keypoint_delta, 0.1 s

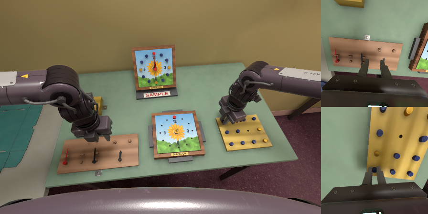R 291 633 348, 0 100 0, 31 0 -95, 13. L -216 548 226, 0 100 0, 99 0 10, 32. Base. Head 0 56. Camera 659, 0 83 56, 100 0 0

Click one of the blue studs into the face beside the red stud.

R497479500504500488497500513 L500500500 B500500500
